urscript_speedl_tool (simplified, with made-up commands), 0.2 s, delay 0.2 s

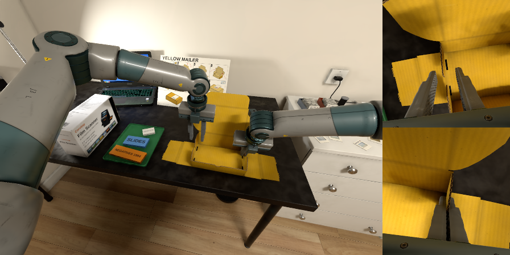R 231 541 473, 8 92 38, 98 0 -19, 2. L 25 475 504, 2 100 9, 97 0 -22, 36. Base. Head 12 40. Camera 559, 0 64 77, 100 0 0

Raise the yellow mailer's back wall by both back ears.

right: speedl(in_tool([0.000, 0.000, 0.000, 0.00, 0.00, 0.00]), a=5)
right: rq_move(255)
left: speedl(in_tool([-0.002, 0.003, 0.010, 0.00, 0.00, 0.00]), a=5)
left: rq_move(183)
set_base([0.000, 0.000, 0.00])
set_head([0.00, 0.00])
